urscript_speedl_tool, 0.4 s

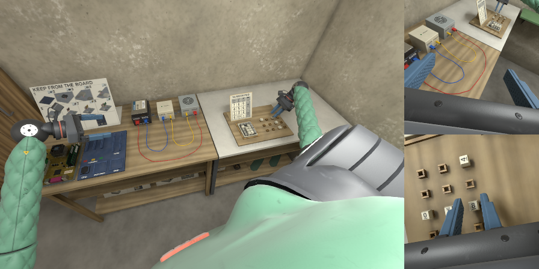R 482 775 817, -48 87 -12, -24 1 97, 28. L -402 502 460, 74 42 53, 58 1 -82, 110. Base. Camera 839, 0 77 63, 100 0 0

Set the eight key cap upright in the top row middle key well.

speedl(in_tool([-0.016, 0.000, 0.031, 0.00, 0.00, 0.00]), a=5) # right
rq_move(190) # right
speedl(in_tool([0.000, 0.000, 0.000, 0.00, 0.00, 0.00]), a=5) # left
rq_move(0) # left
set_base([0.000, 0.000, 0.000])
